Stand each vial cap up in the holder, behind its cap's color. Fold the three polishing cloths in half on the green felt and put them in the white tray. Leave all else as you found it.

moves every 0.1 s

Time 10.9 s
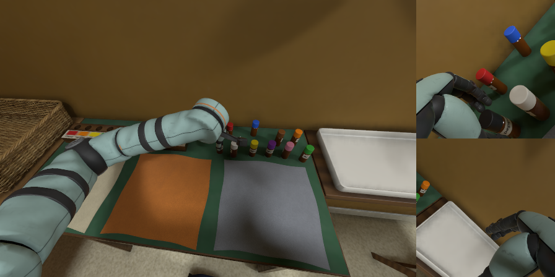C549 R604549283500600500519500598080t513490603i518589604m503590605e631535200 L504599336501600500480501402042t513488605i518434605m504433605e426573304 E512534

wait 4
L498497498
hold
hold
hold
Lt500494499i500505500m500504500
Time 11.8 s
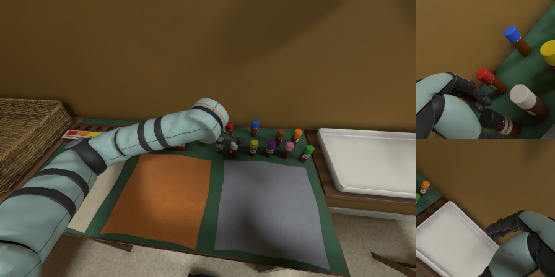C549 R604549283500600500519500598080t513490603i518589604m503590605e631535200 L503599335501600501480501402042t513488605i518434605m504433605e426573304 E512534

hold
Li500505500m500504500
Lt500496500i500504500m500504500
Li500504500m500504500
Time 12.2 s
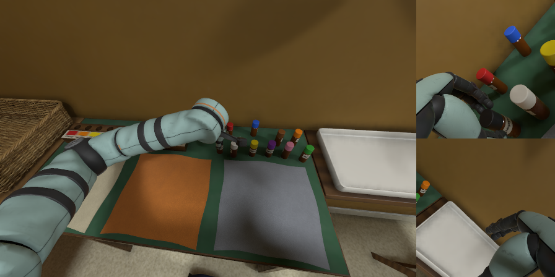C549 R604549283500600500519500598080t513490603i518589604m503590605e631535200 L503599335501600501480501402031t513482604i518439605m504438605e426573304 E512534

Lt500497500i500504500m500504500
Lt500497500i500504500m500504500
Lt500497500i500504500m500504500
Lt500497500i500504500m500504500
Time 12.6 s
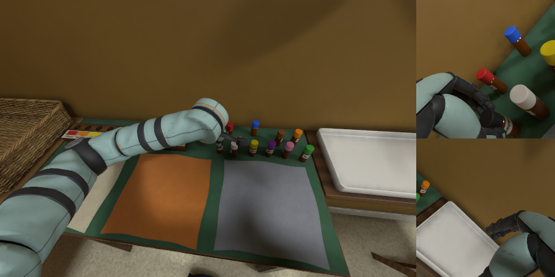C549 R604549283500600500519500598080t513490603i518589604m503590605e631535200 L503599335501600500480501402023t513479604i518444605m504443605e426573304 E512534

Lt500497500i500504500m500504500
Lt500496500i500504500m500504500
Lm500504500
Lt500501500i500499500m500504500
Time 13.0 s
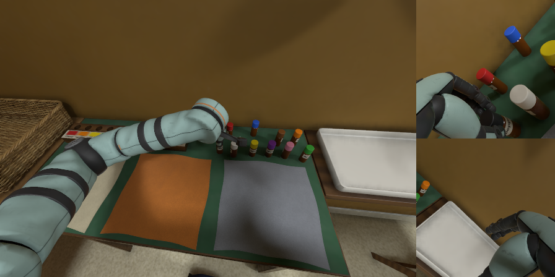C549 R604549283500600500519500598080t513490603i518589604m503590605e631535200 L503599335501600501480501402017t513477605i518447606m504447605e426573304 E512534

Lt500497499i500503499m499500500
Lt500490497i500507498m500501499
Lt501487497i500508498m500501499
Lm501503499
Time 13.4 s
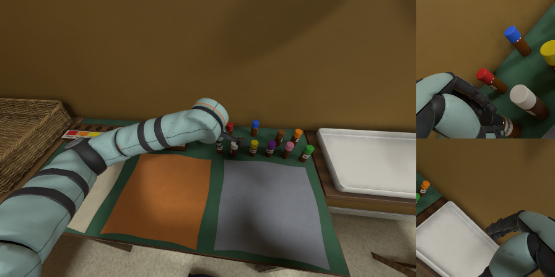C549 R604549283500600500519500598080t513490603i518589604m503590605e631535200 L503599335501600500480501402016t513476604i518448605m503447605e426573304 E512534

hold
Li499508497m500504498
Lt501489497
hold
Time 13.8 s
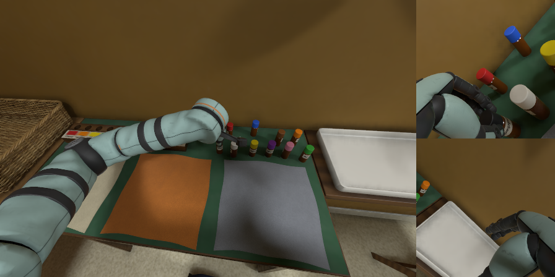C549 R604549283500600500519500598080t513490603i518589604m503590605e631535200 L503599335501600500480501402015t513475604i518448605m503447605e426573304 E512534

L499495499t502488497
L499490499i499508498
L499483499t502487496i499509497
L499476500
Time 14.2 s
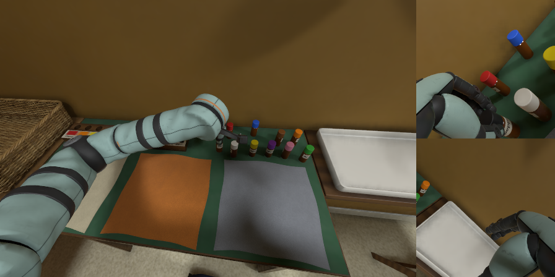C549 R604549283500600500519500598080t513490603i518589604m503590605e631535200 L504595335501600500480501402015t513475604i518448605m503447605e426571305 E512534

L492472503500499500500m501504499
L482472508500498500500t501487496
L471479513499498500500t501486496i500510497
L461489518499497501500m500505498
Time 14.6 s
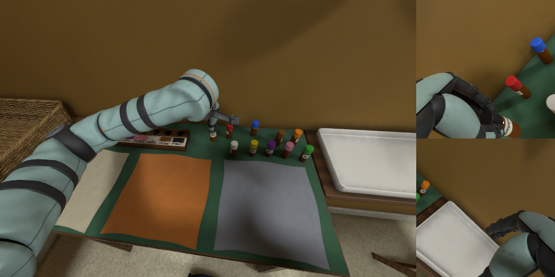C549 R604549283500600500519500598080t513490603i518589604m503590605e631535200 L496585339501600500482500402015t513475604i518448605m504447605e421564306 E512534

L456496520500497501500t502485495i499511496e470503489
L455498521500497500500
L458501519500498500500
L464504517500498501500
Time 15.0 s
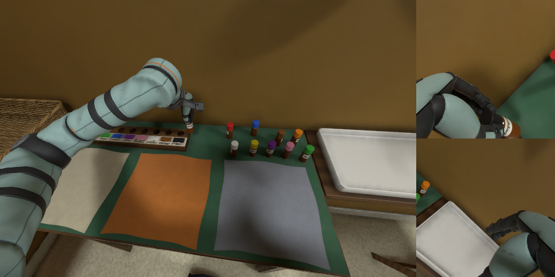C549 R604549283500600500519500598080t513490603i518589604m503590605e631535200 L478584348500600499486499401014t513475604i518449605m503447605e407564300 E512534

L473508513
L483513507
L491513503
L497509500501500500500
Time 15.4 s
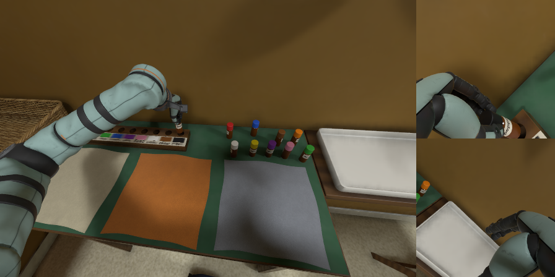C549 R604549283500600500519500598080t513490603i518589604m503590605e631535200 L470590352500600499487499401014t513475604i517449605m503447605e402567297 E512534

L499504499
hold
L500499499
hold
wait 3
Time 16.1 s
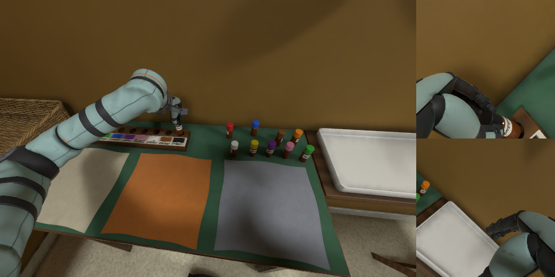C549 R604549283500600500519500598080t513490603i518589604m503590605e631535200 L470591352500600500487500401014t513475604i517449605m503447605e402568296 E512534

L500500499
L500502499
L500503499
L500503499
